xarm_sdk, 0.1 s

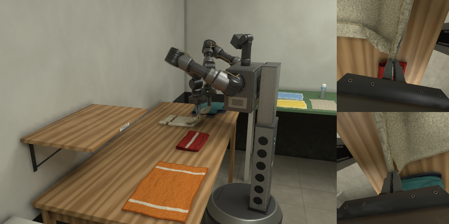R 326 -101 137, -10 0 -99, 99 0 -10, 4. L 326 124 137, -10 -1 -99, -99 0 10, 5. Base. Camera -377 1922 765, 44 -84 -31, -89 -46 -2
right.set_servo_cartesian([326.1, -100.7, 137.4, -174.2, -0.1, 90.0])
right.set_gripper_position(29)
left.set_servo_cartesian([326.3, 124.3, 136.7, 174.2, -0.3, -89.8])
left.set_gripper_position(40)
base.move(0.0, 0.0, 0.0)

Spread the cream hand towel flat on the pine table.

right.set_servo_cartesian([336.4, -101.3, 136.3, -175.3, 0.2, 90.0])
right.set_gripper_position(13)
left.set_servo_cartesian([337.3, 124.8, 135.6, 175.6, 0.0, -89.8])
left.set_gripper_position(0)
base.move(0.1, 0.0, 0.0)
